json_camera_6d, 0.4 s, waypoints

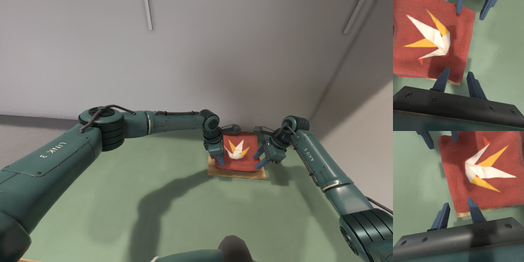R 250 123 651, -32 67 67, 10 -68 72, 42. L 106 112 658, 33 71 62, -10 68 -72, 41. Base. Head 11 39. Camera 605, 0 -78 -63
{"right": {"position": [0.250, 0.123, 0.651], "rotation": [-0.943, -0.299, -0.148, 0.103, -0.682, 0.724], "gripper": 0.042}, "left": {"position": [0.106, 0.112, 0.658], "rotation": [0.939, -0.177, -0.295, -0.098, 0.684, -0.723], "gripper": 0.041}, "base": [0.000, 0.000, 0.000], "head": [0.199, 0.682]}

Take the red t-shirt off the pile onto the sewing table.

{"right": {"position": [0.249, 0.149, 0.671], "rotation": [-0.943, -0.298, -0.147, 0.104, -0.683, 0.723], "gripper": 0.042}, "left": {"position": [0.108, 0.135, 0.676], "rotation": [0.939, -0.177, -0.294, -0.097, 0.685, -0.722], "gripper": 0.041}, "base": [0.000, 0.000, 0.000], "head": [0.199, 0.682]}
